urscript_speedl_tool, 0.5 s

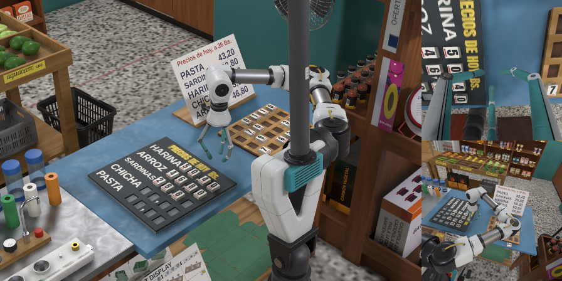R 34 1327 1813, 0 100 -1, 98 1 20, 42, tips 0 -27 199, 24 14 199, -23 14 199. Base. Camera 1383, 0 57 82, 100 -1 0

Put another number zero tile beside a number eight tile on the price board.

speedl(in_tool([0.192, 0.203, 0.001, 0.01, 0.01, -0.06]), a=5)
rq_move(195)
set_thumb([0.000, 0.000, 0.000])
set_index([0.000, 0.000, 0.000])
set_middle([0.000, 0.000, 0.000])
set_base([0.000, 0.000, 0.000])
